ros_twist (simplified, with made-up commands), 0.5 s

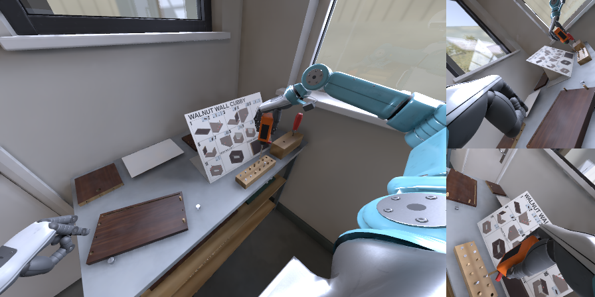R 477 -463 998, 4 1 -100, 87 49 4, 37, tips 13 18 128, 21 69 129, 3 69 131. L 466 131 938, 40 -40 -82, -58 58 -57, 0, tips 21 -44 80, 17 -48 125, 6 -43 74. Base. Head -35 39. Camera 168 -49 1300, 63 -45 -63, -58 -82 0

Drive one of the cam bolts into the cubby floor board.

right_twist: {linear: {x: 0.000, y: 0.000, z: 0.038}, angular: {x: 0.00, y: 0.00, z: 0.00}}
right_gripper: {position: 0.022}
right_thumb: {thumb_x: 0.000, thumb_y: 0.000, thumb_z: 0.000}
right_index: {index_x: 0.000, index_y: 0.000, index_z: 0.000}
right_middle: {middle_x: 0.000, middle_y: 0.000, middle_z: 0.000}
left_twist: {linear: {x: 0.000, y: 0.000, z: 0.000}, angular: {x: 0.00, y: 0.00, z: 0.00}}
left_gripper: {position: 0.000}
left_thumb: {thumb_x: 0.000, thumb_y: 0.000, thumb_z: 0.000}
left_index: {index_x: 0.000, index_y: 0.000, index_z: 0.000}
left_middle: {middle_x: 0.000, middle_y: 0.000, middle_z: 0.000}
cmd_vel: {linear: {x: 0.000, y: 0.000}, angular: {z: 0.000}}
head: {pan: 0.00, tilt: 0.00}
